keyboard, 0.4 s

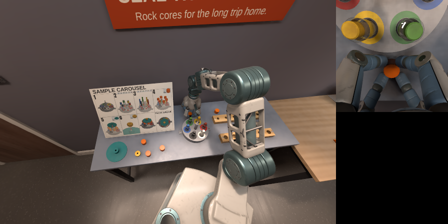R 145 689 469, 1 100 -7, -79 5 61, 28, tips 0 -24 158, 22 0 158, 0 23 158, -23 0 158. Base. Head 31 55. Camera 714, 0 82 57, 100 0 0

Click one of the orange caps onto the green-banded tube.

> r6 x19 thumb 0 20 -9 index -26 0 -16 middle 0 -29 -15 ring 24 0 -15
